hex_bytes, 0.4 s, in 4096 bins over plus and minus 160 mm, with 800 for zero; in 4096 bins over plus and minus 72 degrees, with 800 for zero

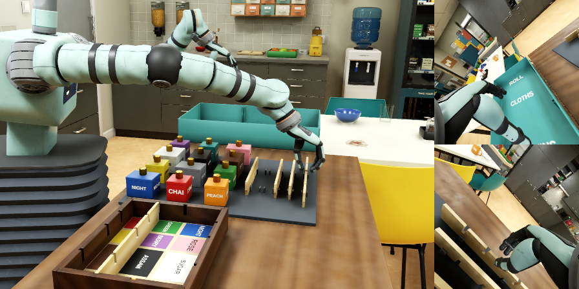R 235 369 1058, 0 100 0, 98 0 -22, 14, tips 13 26 105, 20 53 106, 6 53 105. L 15 197 1544, 0 100 0, -99 0 -12, 81, tips 13 10 103, 18 -89 104, 3 -90 105. Base. Camera 438, 0 28 96, 100 -1 0

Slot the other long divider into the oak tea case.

8077EF848800800800D1C800800800800800800800800800800800800800800800000800800800800800800800800800800800800
